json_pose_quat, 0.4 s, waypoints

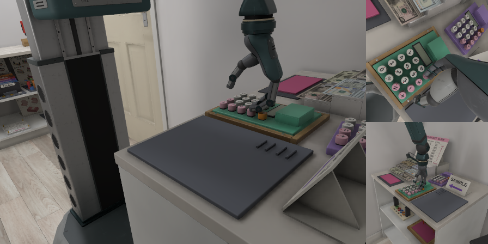R 532 134 845, -58 -15 -80, 78 20 -60, 56, tips 15 11 125, 21 82 125, 4 82 125. Camera 880 -347 1041, -70 59 -40, 67 74 -7
{"arm": {"position": [0.532, 0.134, 0.845], "rotation": [0.192, -0.583, -0.749, 0.247], "gripper": 0.056, "thumb": [0.015, 0.011, 0.125], "index": [0.021, 0.082, 0.125], "middle": [0.004, 0.082, 0.125]}}

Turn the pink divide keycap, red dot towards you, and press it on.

{"arm": {"position": [0.532, 0.129, 0.844], "rotation": [0.159, -0.477, -0.819, 0.275], "gripper": 0.057, "thumb": [0.015, 0.012, 0.125], "index": [0.021, 0.085, 0.125], "middle": [0.004, 0.083, 0.125]}}
